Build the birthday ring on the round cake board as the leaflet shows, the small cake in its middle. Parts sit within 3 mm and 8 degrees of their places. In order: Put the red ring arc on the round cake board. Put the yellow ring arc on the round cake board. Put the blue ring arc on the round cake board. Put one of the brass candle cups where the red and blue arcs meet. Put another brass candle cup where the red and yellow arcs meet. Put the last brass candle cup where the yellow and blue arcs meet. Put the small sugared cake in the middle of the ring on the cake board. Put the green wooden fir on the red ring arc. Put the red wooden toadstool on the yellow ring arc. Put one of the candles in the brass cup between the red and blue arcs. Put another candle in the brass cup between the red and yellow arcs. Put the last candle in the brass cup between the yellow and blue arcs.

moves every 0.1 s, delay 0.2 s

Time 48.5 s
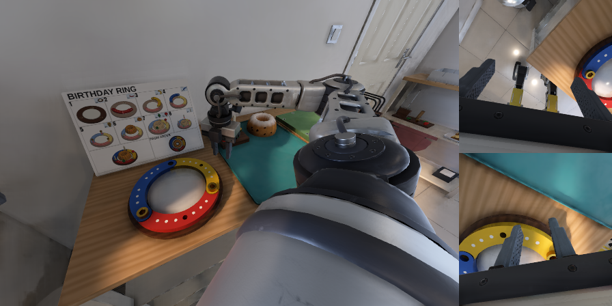C540 R497587358501600503591500459038e567535340 L402554270500600500558500581110e397514200 E446540

R514493550502500499500
R514493550502500499500
R514493550502500500500
R514494549503500499500
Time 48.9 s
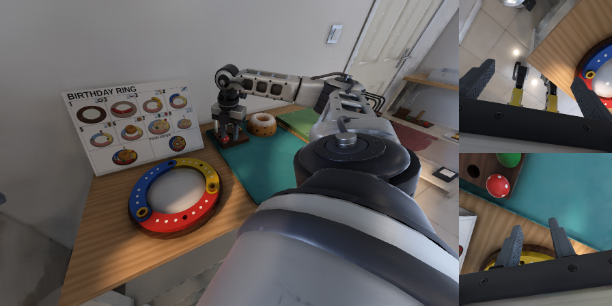C540 R503584376502600505591500459038e565535340 L402554270500600500558500581110e397514200 E446540

R513495548
R512495547502500499500
R512497546502500499500
R512500543502500499500e476498508
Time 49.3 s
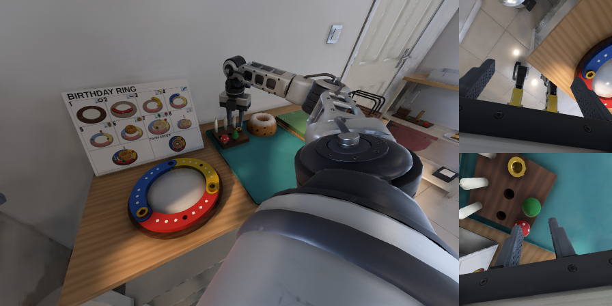C540 R509582397503600507591500459038e558537343 L402554270500600500558500581110e397514200 E446540

R509503533e479497506
R506505523502500500500e485500504
R502505512e492501502
Re498501500
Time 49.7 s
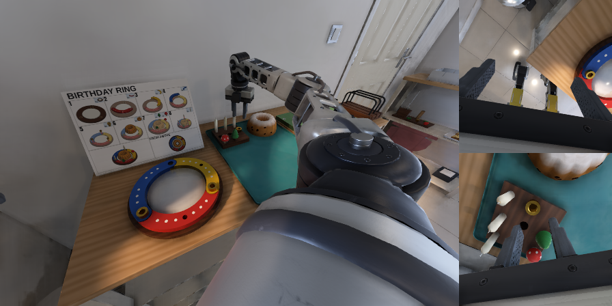C540 R513583412503600508591500459038e549536346 L402554270500600500558500581110e397514200 E446540

hold
hold
R500513500
R499526500
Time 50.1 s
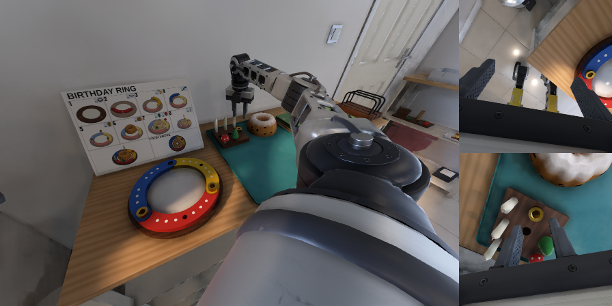C540 R513583413503600509591500459038e548536346 L402554270500600500558500581110e397514200 E446540

R499533500
R500534500
R500528500
R500519500
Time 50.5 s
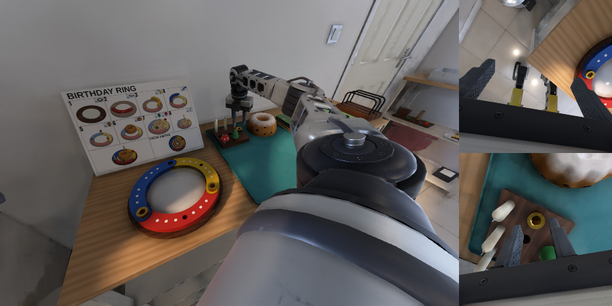C540 R513597413504600509591500459038e548540346 L402554270500600500558500581110e397514200 E446540

R500509500
R500503500
hold
R500500500500500499482
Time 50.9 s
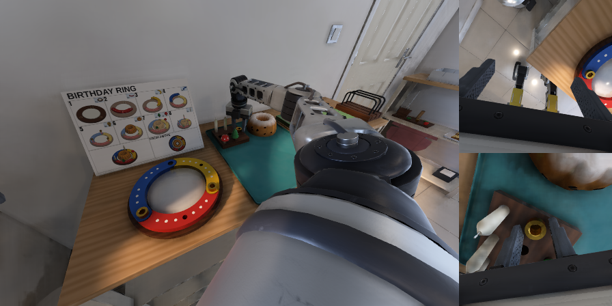C540 R513601413504600509591500459038e548542346 L402554270500600500558500581110e397514200 E446540

hold
hold
hold
hold
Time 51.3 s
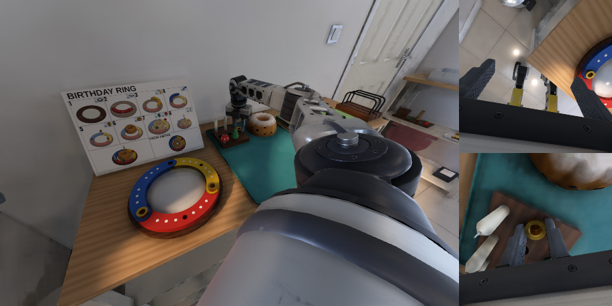C540 R513601413504600509591500459028e548542346 L402554270500600500558500581110e397514200 E446540

hold
R500487500
R498474499
R489466491
R478467481
R469476472
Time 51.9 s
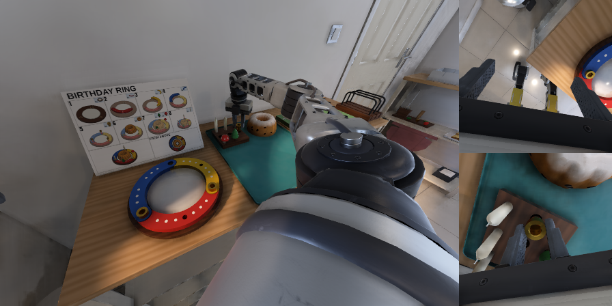C540 R510590410504599509591500459028e549539346 L402554270500600500558500581110e397514200 E446540

R463487466
R459494464500500501500
R459497463
R459499463
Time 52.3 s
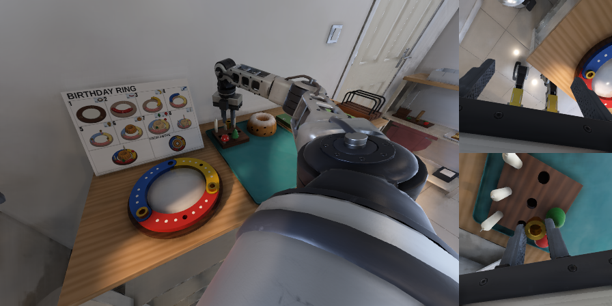C540 R494584396504599510591500459028e549538346 L402554270500600500558500581110e397514200 E446540

R459500464
R459501464
R459501464
R459501464
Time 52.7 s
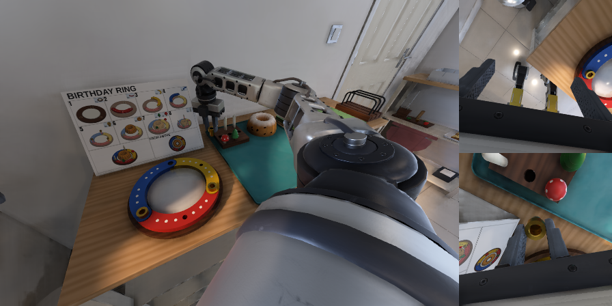C540 R478585382504599510591500459028e541540347 L402554270500600500558500581110e397514200 E446540

R460501464
R461502465
R462503466
R463507468
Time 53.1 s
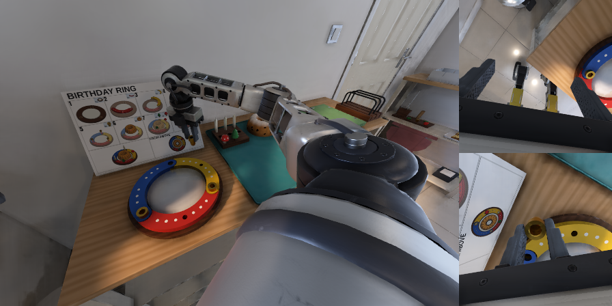C540 R461585366504599509591500459028e529543348 L402554270500600500558500581110e397514200 E446540

R467510471
R476514478
R486515487
R494510494
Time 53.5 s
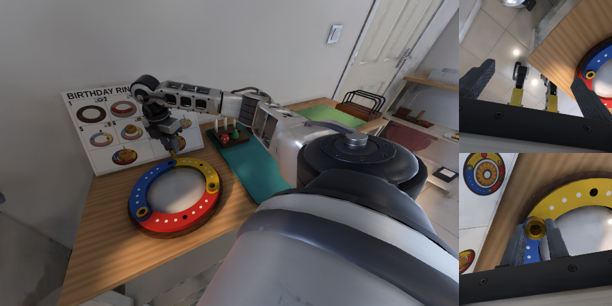C540 R447590354504599509591500459028e517545346 L402554270500600500558500581110e397514200 E446540

hold
R500500500
hold
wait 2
R500501500
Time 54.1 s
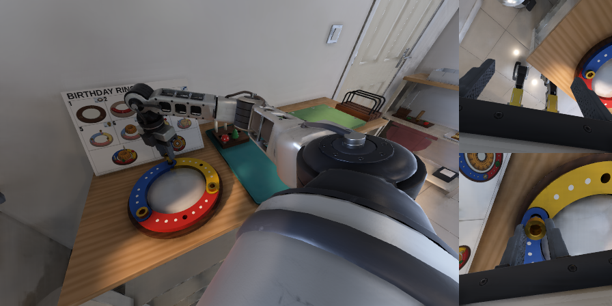C540 R446592353504599509591500459028e515547345 L402554270500600500558500581110e397514200 E446540

R500503500
R501504500
R501505500
R500505500
R499505500
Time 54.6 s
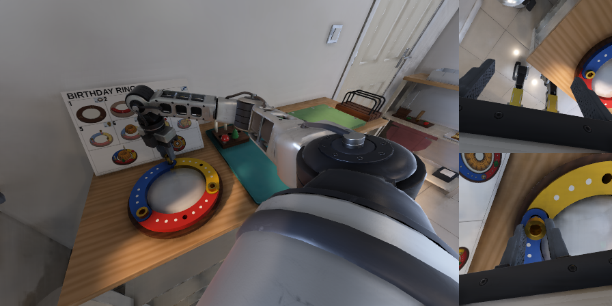C540 R446594353504599509591500459028e516547345 L402554270500600500558500581110e397514200 E446540

R499505500
R500505500
R501505500
R501505500
